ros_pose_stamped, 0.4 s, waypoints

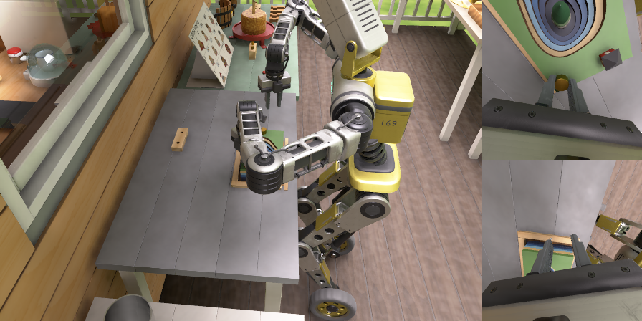R 310 -123 128, 0 0 -100, -89 -46 0, 33. L 356 157 77, 0 0 -100, -79 61 0, 24. Base. Camera 179 1101 956, 15 -72 -67, -98 -19 -2
right_pose: {position: {x: 0.3096, y: -0.1233, z: 0.1281}, orientation: {x: 0.854, y: -0.521, z: 0.000, w: 0.000}}
right_gripper: {position: 0.0331}
left_pose: {position: {x: 0.3563, y: 0.1565, z: 0.0772}, orientation: {x: -0.440, y: 0.898, z: 0.000, w: 0.001}}
left_gripper: {position: 0.0235}
base: {forward: 0.0000, left: 0.0000, turn_left: 0.000}

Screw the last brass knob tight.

right_pose: {position: {x: 0.3097, y: -0.1231, z: 0.1285}, orientation: {x: 0.853, y: -0.521, z: 0.000, w: 0.000}}
left_pose: {position: {x: 0.3573, y: 0.1568, z: 0.0771}, orientation: {x: -0.240, y: 0.971, z: 0.000, w: 0.001}}
left_gripper: {position: 0.0000}
